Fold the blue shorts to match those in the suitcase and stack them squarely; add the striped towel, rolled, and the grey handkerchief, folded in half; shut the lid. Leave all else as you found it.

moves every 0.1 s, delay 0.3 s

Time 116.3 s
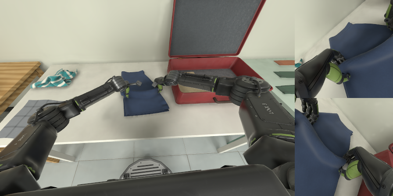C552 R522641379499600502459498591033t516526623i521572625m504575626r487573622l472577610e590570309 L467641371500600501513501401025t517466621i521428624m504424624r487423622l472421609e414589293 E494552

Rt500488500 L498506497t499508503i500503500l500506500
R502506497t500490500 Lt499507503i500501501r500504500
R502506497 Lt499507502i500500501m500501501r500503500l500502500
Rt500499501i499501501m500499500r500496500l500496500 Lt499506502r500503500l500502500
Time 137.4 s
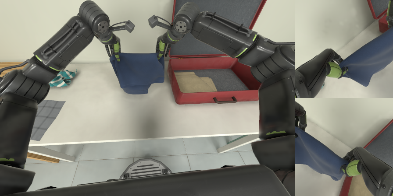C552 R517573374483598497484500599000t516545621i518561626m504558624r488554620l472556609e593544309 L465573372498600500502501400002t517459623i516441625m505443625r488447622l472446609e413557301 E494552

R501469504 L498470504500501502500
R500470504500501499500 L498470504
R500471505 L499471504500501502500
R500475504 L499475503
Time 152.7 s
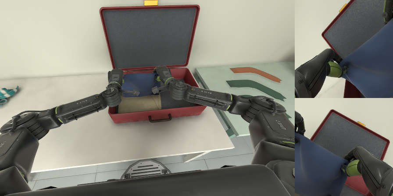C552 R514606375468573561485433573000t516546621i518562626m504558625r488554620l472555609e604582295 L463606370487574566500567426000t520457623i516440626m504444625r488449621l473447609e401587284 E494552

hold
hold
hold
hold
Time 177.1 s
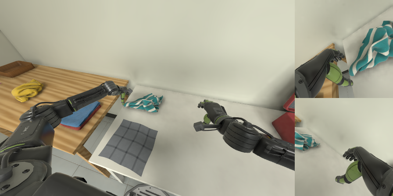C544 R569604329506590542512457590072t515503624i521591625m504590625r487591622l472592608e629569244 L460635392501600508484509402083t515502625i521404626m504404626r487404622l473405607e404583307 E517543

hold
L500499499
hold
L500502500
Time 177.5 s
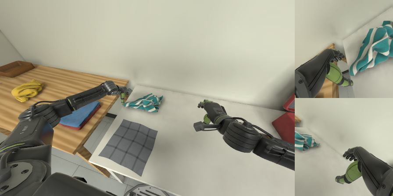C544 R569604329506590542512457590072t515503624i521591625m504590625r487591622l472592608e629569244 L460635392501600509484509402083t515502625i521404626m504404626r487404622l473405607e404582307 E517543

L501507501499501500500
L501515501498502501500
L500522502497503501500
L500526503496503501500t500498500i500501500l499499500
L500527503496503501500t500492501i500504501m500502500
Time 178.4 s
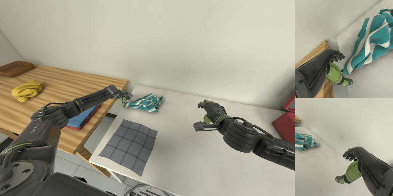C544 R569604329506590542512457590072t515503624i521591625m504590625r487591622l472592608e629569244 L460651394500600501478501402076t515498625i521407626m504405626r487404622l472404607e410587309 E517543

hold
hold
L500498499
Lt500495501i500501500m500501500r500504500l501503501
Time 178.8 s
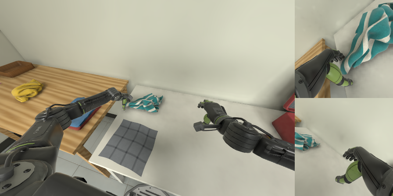C544 R569604329506590542512457590072t515503624i521591625m504590625r487591622l472592608e629569244 L460654394500600500477500403081t515501624i521406626m504405626r487405622l472404607e411588309 E517543

L500497499499500500500t501483501i500508501m500504500
Lt500495500i500504500m500505500r500505500l500502501
Lt500499500i500503500m500505500r500504500l500504501
Lt499503499i500501499
Lt500495500i500501500m500501500l500502501
Lt501483499i500507500m500503499
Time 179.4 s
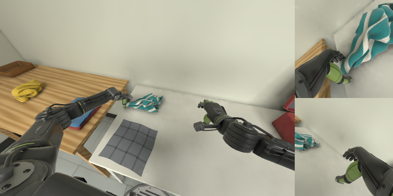C544 R569604329506590542512457590072t515503624i521591625m504590625r487591622l472592608e629569244 L460653394500600499477499403067t515492625i521411626m504410626r487410622l472407608e411588310 E517543

Lt500502500i500501500m500501500
Lt500501500i500501500m500502500r500504500l500504500
Lt499506500i500501500m500503500l500501500
Lt500498500i500504500m500505500r500505500l500504500
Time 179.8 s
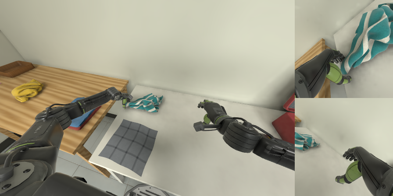C544 R569604329506590542512457590072t515503624i521591625m504590625r487591622l472592608e629569244 L460653394500600499477499403054t516484625i521415626m504413625r487412622l472410609e411588310 E517543

Li500504500m500505500r500504500l500504500
Lt500492499i500503500m500502500
Lt500501500i500500499
Lt500491499i500506499m500504499r500504500l500503500
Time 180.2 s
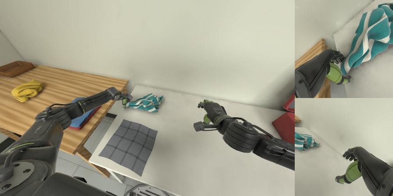C544 R569604329506590542512457590072t515503624i521591625m504590625r487591622l472592608e629569244 L460653394500600499477499403056t515488625i521417626m504417625r487417622l472414609e411588310 E517543

Lt500499500i500504500m500504500
Lt501489499i500506500r500505500l500505500
Lt500503500i500500501r500501500l500501500
Lt500499500i500501500m500501500r500506500l500506500
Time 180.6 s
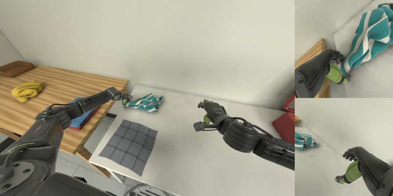C544 R569604329506590542512457590072t515503624i521591625m504590625r487591622l472592608e629569244 L460653394500600499477499403046t515482624i521422625m504420625r487421622l472418609e411588310 E517543

Lt500491498i500506499m500504499r500506500l500506500
Lt501480496i500511498m500506499
Lt501480495i500511498m500507499
Lt502479493i499513497m500508498r500503500l500503500
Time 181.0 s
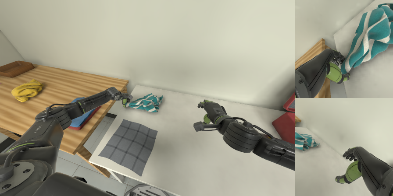C544 R569604329506590542512457590072t515503624i521591625m504590625r487591622l472592608e629569244 L460653394500600499477499403042t515481624i521424626m504422625r487424622l472422609e411588310 E517543

Lt501489497i499508499m500507499r500505500l500505500
Lt501492498i500507499m500506500r500506500l500506500
Lt500497500i500505499r500505500l500505500
Lt501490496i500510497m500506499r500505500l500505500
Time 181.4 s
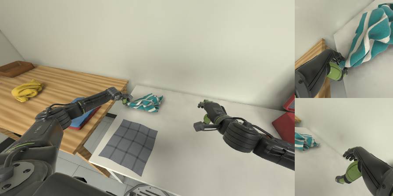C544 R569604329506590542512457590072t515503624i521591625m504590625r487591622l472592608e629569244 L460653394500600499477499403008t517457619i521438623m504431624r487430622l472428609e411588310 E517543

Lt501493498i500508498r500504500l500504500
Lt502486494i500513496m501506499r500504500l500504500
Lt502485492i499514495m501505499
Lt502483491i499516494m500505499r500503500l500503500
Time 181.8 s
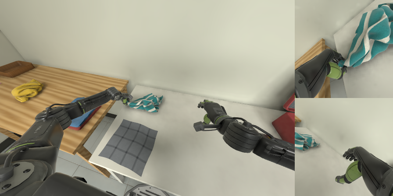C544 R569604329506590542512457590072t515503624i521591625m504590625r487591622l472592608e629569244 L460653394500600499477499403000t517453619i521440624m504439623r487438622l472436609e411588310 E517543

Lt502482491i499517494m500505499r500503500
Ll501502500
Lt502481490i498519493m500505498r500503500l501503500
Lt502480489m500506498
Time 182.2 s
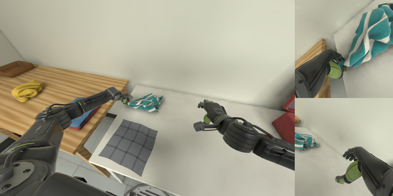C544 R569604329506590542512457590072t515503624i521591625m504590625r487591622l472592608e629569244 L460653394500600499477499403000t517452619i521440624m504443623r487441622l472439609e411588310 E517543

Li499520493r500502500l500503500
Li501520492r500502500
Lt503478488i500520492m501506498l500502500
Li498520492r500502500
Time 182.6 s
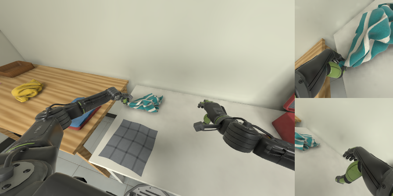C544 R569604329506590542512457590072t515503624i521591625m504590625r487591622l472592608e629569244 L460653394500600499477499403000t516452620i519440625m504444623r487445622l473442609e411588310 E517543

Lt502478488
Ll500501500
Lt504477487i502521491m500506497
hold
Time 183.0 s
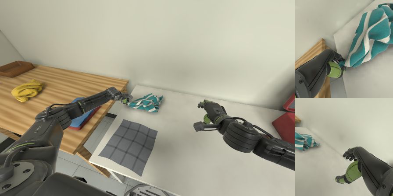C544 R569604329506590542512457590072t515503624i521591625m504590625r487591622l472592608e629569244 L460653394500600499477499403000t515452620i518441625m505445623r487447622l473445609e411588310 E517543

hold
Lt502477487r500501500
hold
L501493499501500500500
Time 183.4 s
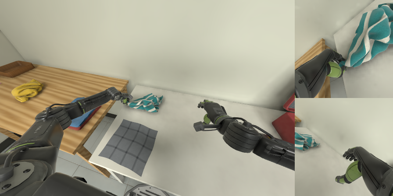C544 R569604329506590542512457590072t515503624i521591625m504590625r487591622l472592608e629569244 L460653394500600499477499403000t518451620i523441626m504445624r487448622l472446609e411588310 E517543

L502486499503501499500l500501500
L503477498505501499500m500507497
L505470497506501499500
L507466497506501498500
L508466497507501498500i495521491
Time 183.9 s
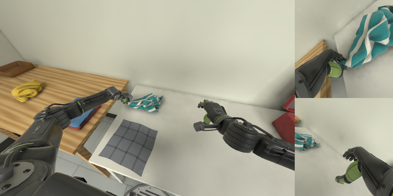C544 R569604329506590542512457590072t515503624i521591625m504590625r487591622l472592608e629569244 L460651394500600501477502403000t519451620i524441626m504445624r487448622l472446609e410587309 E517543

L510467496507501498500e492490498
L511468495507501498500i499522491e493490499
L512469495507501498500
L513470495507501498500
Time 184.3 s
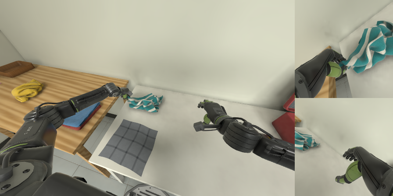C544 R569604329506590542512457590072t515503624i521591625m504590625r487591622l472592608e629569244 L463637394503599511476511404000t517451620i521441626m504447623r487448622l472447609e405584308 E517543

L515469495507502498500t505477487
L516470494507502498500
L516471494507501498500
L517472494507501498500i503523491r500501500
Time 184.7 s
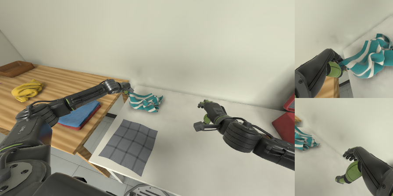C544 R569604329506590542512457590072t515503624i521591625m504590625r487591622l472592608e629569244 L469622392506597523475524406000t514451620i517441626m503446624r487448622l472447609e403580307 E517543

L519472493507501498500
L520473493507501498500
L517478494506501498500t504476486m501507496l500501500
L513484495504501498500
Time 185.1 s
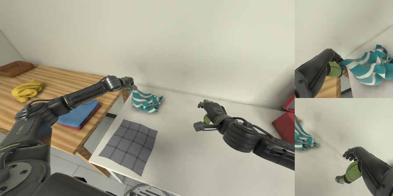C544 R569604329506590542512457590072t515503624i521591625m504590625r487591622l472592608e629569244 L477610390510594533474534410000t515451620i518441626m503446624r487449622l472447609e403580308 E517543

L508491496
L503496498501500500500
hold
hold
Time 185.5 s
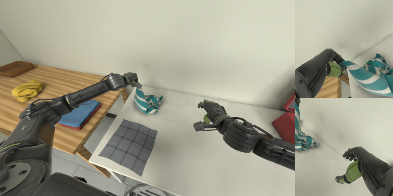C544 R569604329506590542512457590072t515503624i521591625m504590625r487591622l472592608e629569244 L483602388513591540474542413000t516451621i518441626m504446624r487449622l472448609e405580309 E517543

hold
hold
hold
hold
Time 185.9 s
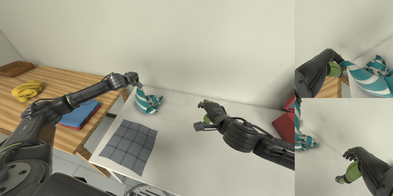C544 R569604329506590542512457590072t515503624i521591625m504590625r487591622l472592608e629569244 L484602388512591540474542413000t516451621i518441626m504446624r487449622l472448609e406580309 E517543

L499499498
hold
L500499499
hold
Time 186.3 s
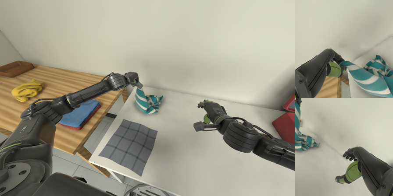C544 R569604329506590542512457590072t515503624i521591625m504590625r487591622l472592608e629569244 L484602388512591540474542413000t516451621i518441626m504446624r487449622l472448609e405580309 E517543

L501496499501501500500
L504489498502502499500
L507479497503504498500e500492503
L510470496504506498500e499488504
L512464496505508498500
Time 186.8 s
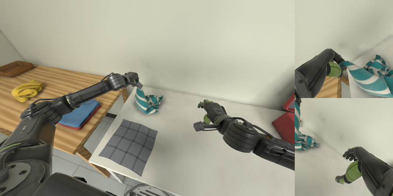C544 R569604329506590542512457590072t515503624i521591625m504590625r487591622l472592608e629569244 L484601388513591541473542414000t516451621i518441626m504446624r487449622l472448609e405580309 E517543

L512463496505508498500
L512462496506508497500
L512463495506508497500
L512462495505508497500
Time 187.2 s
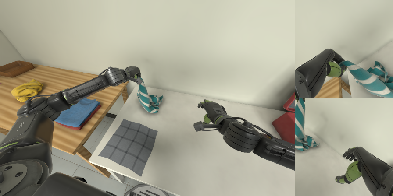C544 R569604329506590542512457590072t515503624i521591625m504590625r487591622l472592608e629569244 L488590387519588544467548419000t516451621i518441626m504446624r487449622l472448609e405576310 E517543

L512462496505508497500
L512462496506509497500
L511463496505509497500
L510463496505508497500e504487505
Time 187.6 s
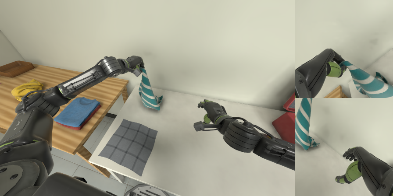C544 R569604329506590542512457590072t515503624i521591625m504590625r487591622l472592608e629569244 L494572386529583549459556428000t516451621i518441626m504446624r487449622l472448609e406571313 E517543

L510462495505508496500e504485505
L510462494504509495500
L510463493504509495500
L509462493504509495500
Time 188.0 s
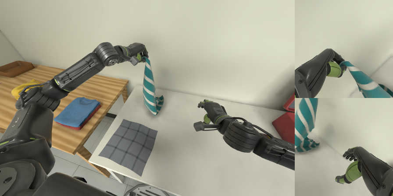C544 R569604329506590542512457590072t515503624i521591625m504590625r487591622l472592608e629569244 L500556385539577551453564439000t516451621i518441626m504446624r487449622l472448609e408565315 E517543

L509462492504510495500
L509463492504509496500
L509463491504509496500
L508462490504509495500
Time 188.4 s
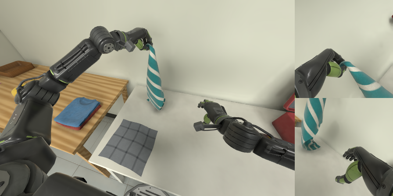C544 R569604329506590542512457590072t515503624i521591625m504590625r487591622l472592608e629569244 L504540382551571549450570449000t516451620i518441626m504446624r487449622l472448609e410560317 E517543

L508462490504509495500
L508463490504509496500
L507462490504509496500
L507466490504508496500
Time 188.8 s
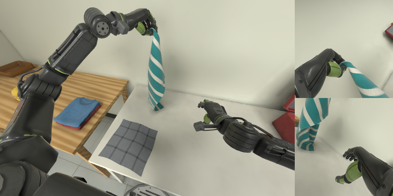C544 R569604329506590542512457590072t515503624i521591625m504590625r487591622l472592608e629569244 L509524379562565545449576460000t516451620i518441626m504446624r487449622l472448609e414556319 E517543

L505473491503506496500e509490504
L503481494502504497500
hold
L500498498
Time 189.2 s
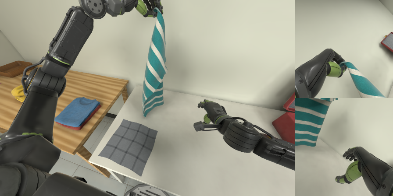C544 R569604329506590542512457590072t515503624i521591625m504590625r487591622l472592608e629569244 L512510375570559540449580470000t516451620i518440626m504446624r487449622l472448609e419552321 E517543

hold
hold
hold
hold
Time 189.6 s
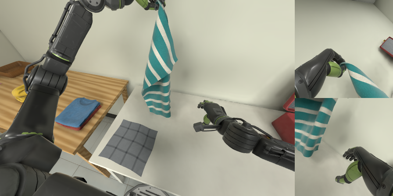C544 R569605329506591542512457590072t515503624i521591625m504590625r487591622l472592608e629570244 L513506374572557539450582473000t516451620i518440626m504446624r487449622l472448609e420551322 E517543

hold
hold
hold
hold
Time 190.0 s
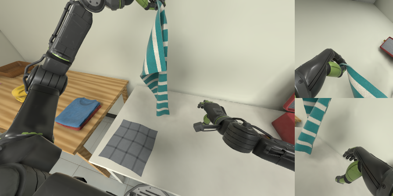C544 R569605329506590542512457590072t515503624i521591625m504590625r487591622l472592608e629570244 L513506374572557539450582473000t516451620i518440626m504446624r487449622l472448609e420551322 E517543

hold
hold
hold
hold
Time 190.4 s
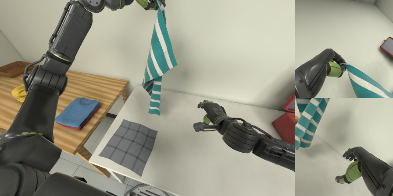C544 R569605329506590542512457590072t515503624i521591625m504590625r487591622l472592608e629570244 L513506374572557539450582473000t516451620i518440626m504446624r487449622l472448609e420551322 E517543

hold
hold
hold
hold
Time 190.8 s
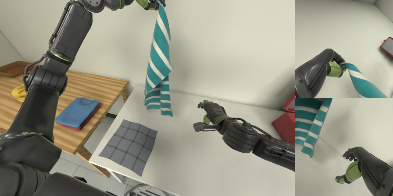C544 R569605329506590542512457590072t515503624i521591625m504590625r487591622l472592608e629570244 L513506374572557539450582473000t516451620i518440626m504446624r487449622l472448609e420551322 E517543

hold
hold
hold
hold
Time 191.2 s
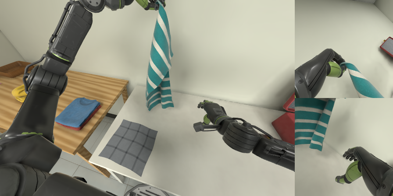C544 R569605329506590542512457590072t515503624i521591625m504590625r487591622l472592608e629570244 L513506374572557539450582473000t516451620i518440626m504446624r487449622l472448609e420551322 E517543

hold
hold
hold
hold
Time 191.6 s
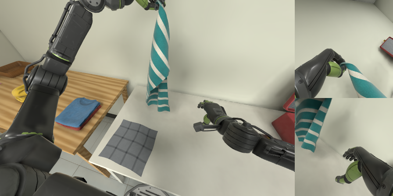C544 R569605329506590542512457590072t515503624i521591625m504590625r487591622l472592608e629570244 L513506374572557539450582473000t516451620i518440626m504446624r487449622l472448609e420551322 E517543

hold
hold
hold
hold
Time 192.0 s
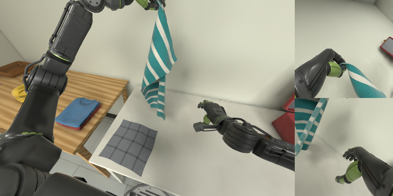C544 R569605329506590542512457590072t515503624i521591625m504590625r487591622l472592608e629570244 L513506374572557539450582473000t516451620i518440626m504446624r487449622l472448609e420551322 E517543

hold
hold
hold
hold
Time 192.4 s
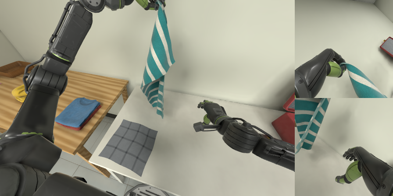C544 R569605329506590542512457590072t515503624i521591625m504590625r487591622l472592608e629570244 L513506374572557539450582473000t516451620i518440626m504446624r487449622l472448609e420551322 E517543

hold
hold
hold
hold
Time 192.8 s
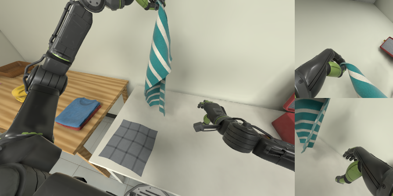C544 R569605329506590542512457590072t515503624i521591625m504590625r487591622l472592608e629570244 L513506374572557539450582473000t516451620i518440626m504446624r487449622l472448609e420551322 E517543

hold
hold
hold
hold
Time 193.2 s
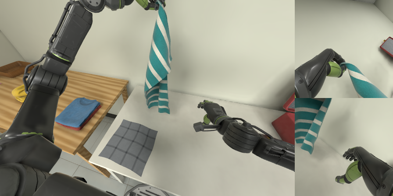C544 R569605329506590542512457590072t515503624i521591625m504590625r487591622l472592608e629570244 L513506374572557539450582473000t516451620i518440626m504446624r487449622l472448609e420551322 E517543

hold
hold
hold
hold
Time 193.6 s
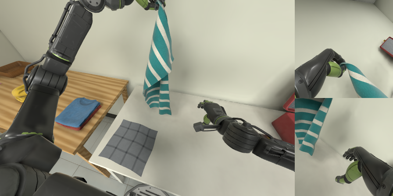C544 R569605329506590542512457590072t515503624i521591625m504590625r487591622l472592608e629570244 L513506374572557539450582473000t516451620i518440626m504446624r487449622l472448609e420551322 E517543

hold
hold
hold
hold
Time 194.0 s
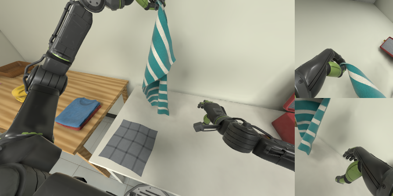C544 R569605329506590542512457590072t515503624i521591625m504590625r487591622l472592608e629570244 L513506374572557539450582473000t516451620i518440626m504446624r487449622l472448609e420551322 E517543

hold
hold
hold
hold
